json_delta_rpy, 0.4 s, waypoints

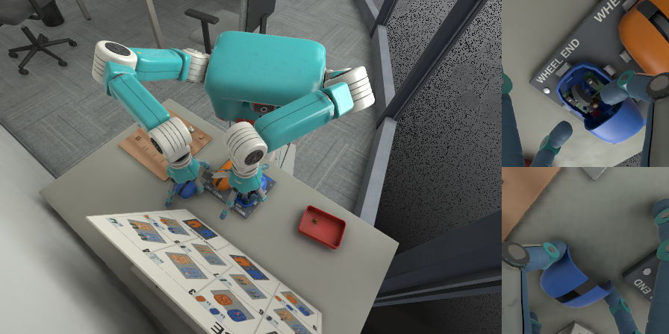R 540 -149 12, 0 0 -100, 46 89 0, 48, tips 0 -31 122, 76 0 121, 0 31 123, -83 0 119. L 552 18 45, -1 0 -100, -46 -89 0, 38, tips 0 26 111, 92 0 112, 0 -26 111, -96 0 109. Base. Camera 844 75 644, -53 -8 -84, -18 98 2

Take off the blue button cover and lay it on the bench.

{"right": {"position": {"x": -1.1, "y": 1.2, "z": -0.5}, "rotation": {"roll": -0.3, "pitch": 0.1, "yaw": 0.5}, "grip": 0.26, "thumb": {"thumb_x": 0.0, "thumb_y": 33.0, "thumb_z": -18.3}, "index": {"index_x": -0.4, "index_y": 0.0, "index_z": 0.2}, "middle": {"middle_x": 0.0, "middle_y": -45.3, "middle_z": -30.9}, "ring": {"ring_x": -3.4, "ring_y": 0.0, "ring_z": -2.5}}, "left": {"position": {"x": 0.1, "y": 0.4, "z": -0.4}, "rotation": {"roll": 0.0, "pitch": 0.0, "yaw": -0.2}, "grip": 0.31, "thumb": {"thumb_x": 0.0, "thumb_y": -0.1, "thumb_z": 0.0}, "index": {"index_x": 4.0, "index_y": 0.0, "index_z": -3.2}, "middle": {"middle_x": 0.0, "middle_y": -0.3, "middle_z": 0.1}, "ring": {"ring_x": 0.6, "ring_y": 0.0, "ring_z": 0.6}}, "base": {"forward": -0.5, "left": 0.0, "turn_left": 0.0}}
